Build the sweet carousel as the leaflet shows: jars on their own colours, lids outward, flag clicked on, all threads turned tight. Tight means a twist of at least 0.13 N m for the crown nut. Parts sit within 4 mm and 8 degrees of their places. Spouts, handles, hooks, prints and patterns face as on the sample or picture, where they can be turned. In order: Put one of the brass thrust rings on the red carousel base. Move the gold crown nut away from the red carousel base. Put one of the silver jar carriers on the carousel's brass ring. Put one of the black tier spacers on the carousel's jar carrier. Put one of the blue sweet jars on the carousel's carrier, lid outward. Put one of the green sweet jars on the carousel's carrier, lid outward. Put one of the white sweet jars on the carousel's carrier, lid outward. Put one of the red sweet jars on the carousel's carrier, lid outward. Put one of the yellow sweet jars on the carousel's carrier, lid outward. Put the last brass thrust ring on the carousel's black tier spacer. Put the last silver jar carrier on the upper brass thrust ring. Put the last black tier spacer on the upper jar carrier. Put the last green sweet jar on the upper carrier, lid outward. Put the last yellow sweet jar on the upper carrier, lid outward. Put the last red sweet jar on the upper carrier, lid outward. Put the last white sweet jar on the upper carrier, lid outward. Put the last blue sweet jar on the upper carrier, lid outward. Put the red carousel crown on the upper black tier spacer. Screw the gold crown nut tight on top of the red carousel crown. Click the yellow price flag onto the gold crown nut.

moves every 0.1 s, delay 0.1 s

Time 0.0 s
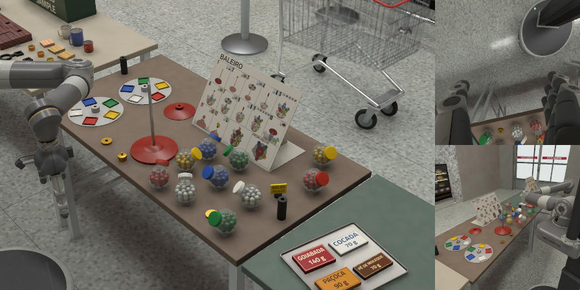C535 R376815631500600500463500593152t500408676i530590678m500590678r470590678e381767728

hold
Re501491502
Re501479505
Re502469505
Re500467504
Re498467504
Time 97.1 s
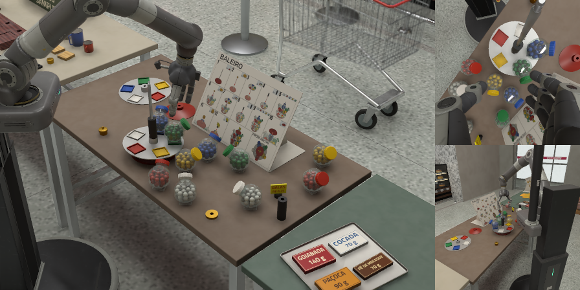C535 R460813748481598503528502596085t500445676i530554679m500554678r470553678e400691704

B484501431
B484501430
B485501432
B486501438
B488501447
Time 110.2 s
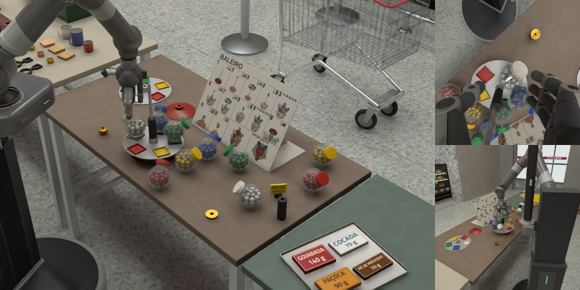C535 R414827774496600498503502600091t500441676i530556678m500555678r470556678e383685720

R483497479500510500500
R488499485500508500500
R491500486500507500500
R492500483500508500500
R495500473501514500500
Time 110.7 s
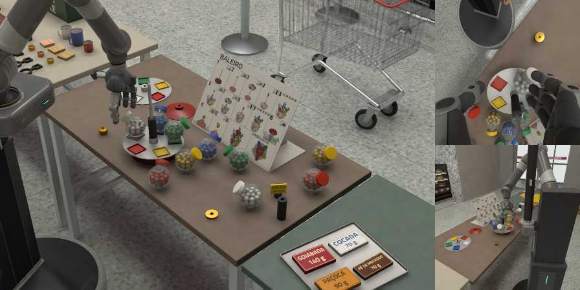C535 R406826764496600500521501598091t500441676i530556678m500555678r470556678e375678716

R501501463501520499500
R513503456500524499500
R524505453500526499500
R533507455500525499500e506507478
R538507458500524499500
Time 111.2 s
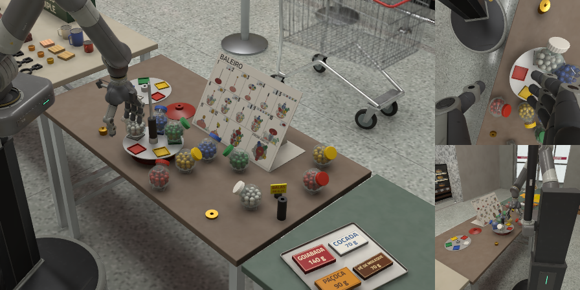C535 R415828739499600502563499578091t500441676i530556678m500555678r470556678e371677705

R540507460500523499500
R542507462499522498500
R541509464499521498500
R539511466499520499500
R532515472499517499500
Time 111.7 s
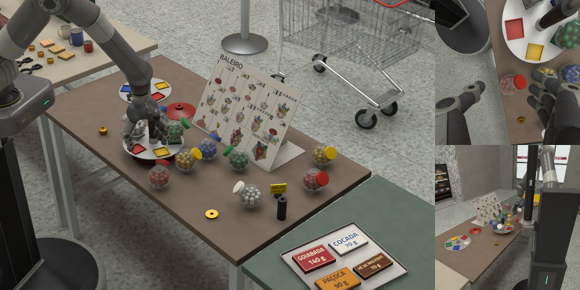C535 R438833718501600502590499544091t500441676i530556678m500555678r470556678e380685697

R524518479499512498500
R513516489499506498500
R504511497500502499500
R500506500
hold
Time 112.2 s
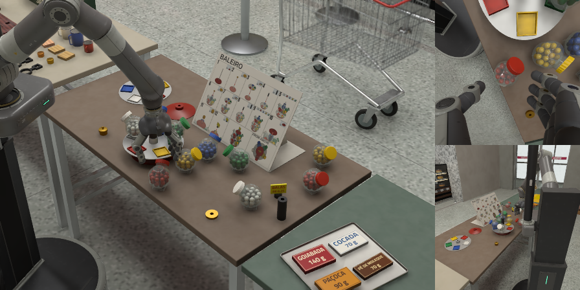C535 R444840712502600501594498533091t500441676i530556678m500555678r470556678e386692695

hold
hold
hold
hold
R500505500
R500512500
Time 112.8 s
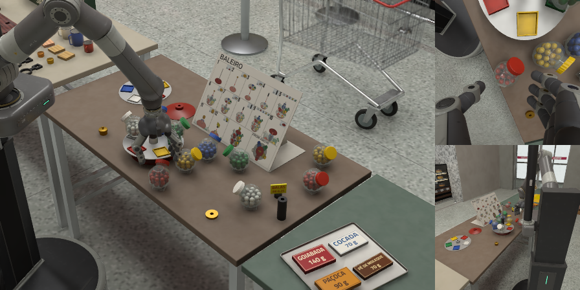C535 R444840712502600501594497533091t500441676i530556678m500555678r470556678e387692696

R500523500
R500531500
R500535500
R500533500
R500524499
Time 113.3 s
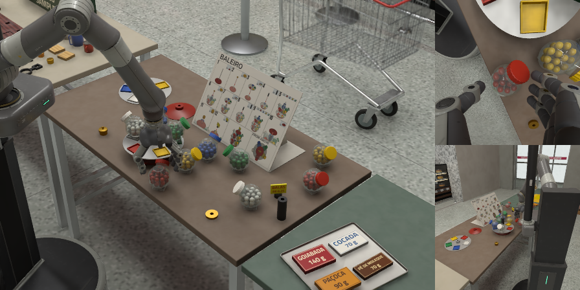C535 R444854713502600501594498533091t500441676i530556678m500555678r470556678e393700697

R500514500
R500506500
R500502500
hold
hold
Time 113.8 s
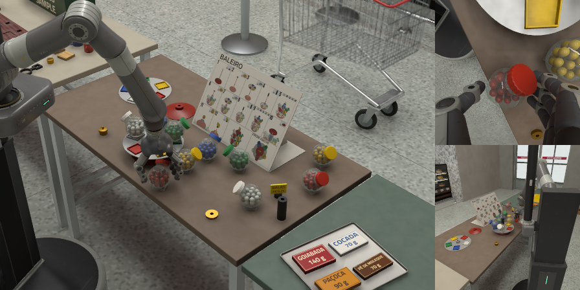C535 R444861712502600501594497533091t500441676i530556678m500555678r470556678e397705698

hold
Rt500505500i500495500m500494500r500495500
hold
Rt500505500i500495500r500495500
Rt500505500i500495500m500495500r500495500
Rt500505500i500495500m500495500r500495500
Rt500505500i500495500m500495500r500495500
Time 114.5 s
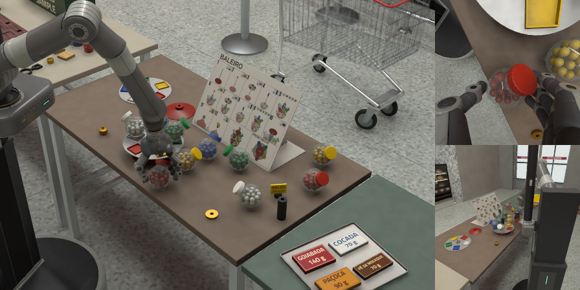C535 R444861712502600501594497533078t500447676i530550678m500548678r470550678e397705698

Rt500499500i500495500m500495500r500495500
Rt500499500i500495500m500500501r500495500
Ri500495500r500495500
Ri500495500m500501500r500495500
Ri500495500r500495500
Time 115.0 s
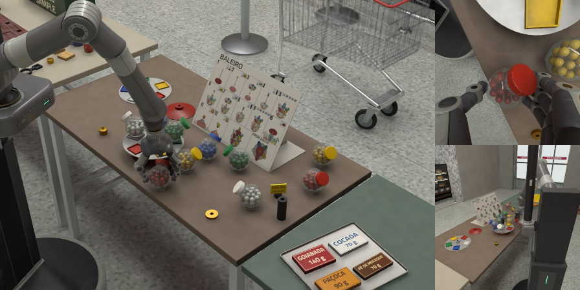C535 R444861712502600501594497533076t500447676i530543678m500547679r470543678e397705697

Ri500499500r500495500
Ri500501500r500495500
Rr500494500
Rr500494500
Rt500501500i500499500r500499500
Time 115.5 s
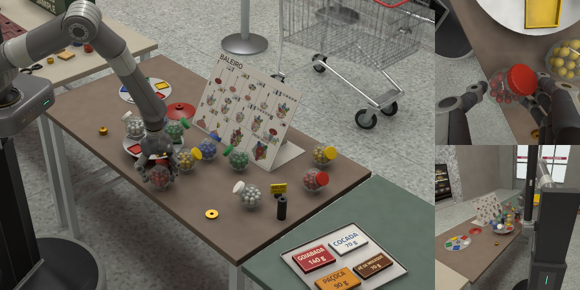C535 R444861712502600501594497533076t500447676i530542678m500547678r470536678e397705698

Rt500511499i500494499m500495499r500496498
Rt500520497i500490498m500490498r500491497
Rt500526496i500487498m500487499r500487497
Ri500488498m500488499
R500496500t500526496i500486498m500485499r500485497
R499491500t500526495i500487498m500485498
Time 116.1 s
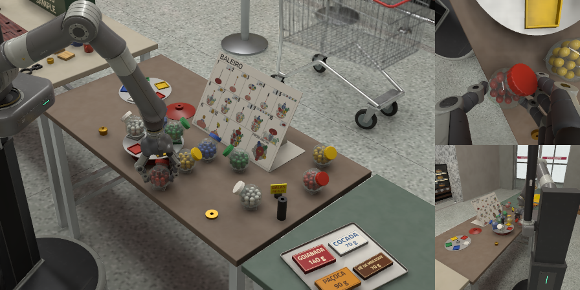C535 R444861712502600501594498533071t500451675i530539678m500545678r470534678e397706698

R497485501500496500500
R493479503500490500500m500486498
R488477506500483500500
R485480508501476500500
R481484509501472500500
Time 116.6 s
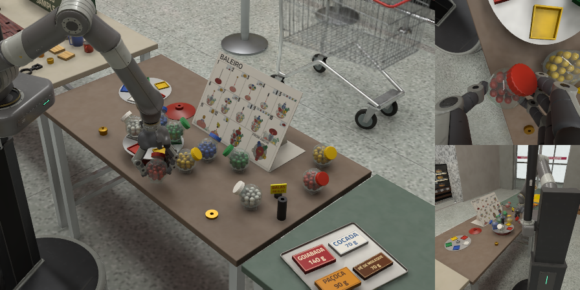C535 R441852714502600501586497551071t500450676i530538678m500544678r470534678e391697695

R480485510501471501500
R480484511500470501500
R480485511500470501500
R481486512501470501500
R483487512501470501500
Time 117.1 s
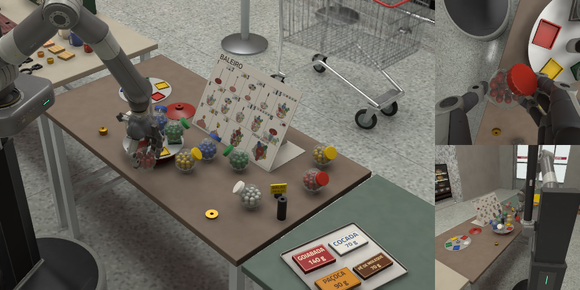C535 R430844721500600503543497590071t500450676i530538678m500544678r470534678e384690691

R485489513501471501500
R487490515500471501500
R488491516500470501500e498500495
R490493518501470501500
R493494518501470501500
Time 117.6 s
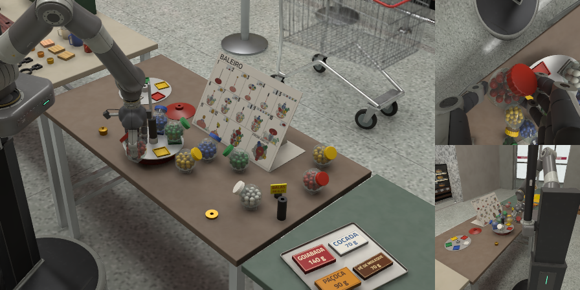C535 R422839728497600503492497600071t500450676i530538678m500544678r470534678e381689689

R495496520500470501500
R496497521500470501500
R498499522500470501500
R500500522500471501500
R500500523500471501500
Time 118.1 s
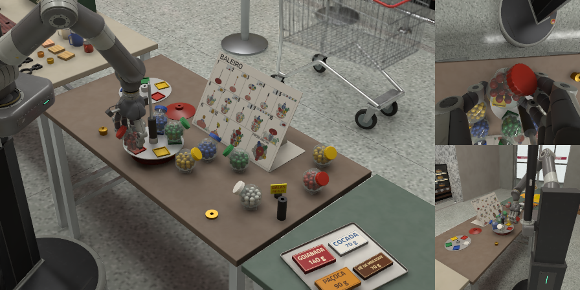C535 R420838740494600501434496575071t500450676i530538678m500544678r470533678e386692691

R500500524500470500500
R500500523500471500500
R500502520499475500500
R501506516499480500500
R500509511500487500500
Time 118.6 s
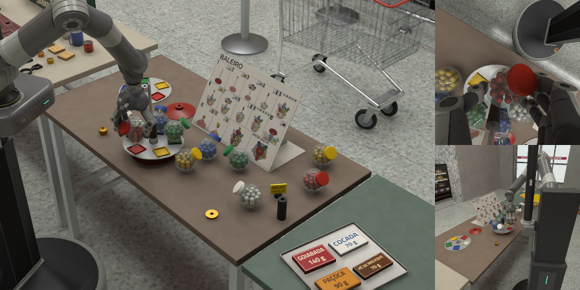C535 R420839752494600496405495531071t500450676i530538678m500544678r470534678e392697698

R500511505500494500500
R500508500500498500500
R499503500
hold
hold
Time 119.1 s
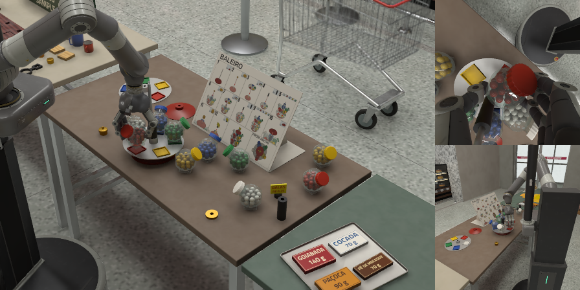C535 R420844754494600496402495522071t500450676i530538678m500544678r470533678e394700700

hold
hold
R500503499501501500500
R499507499
R499509499501501500500
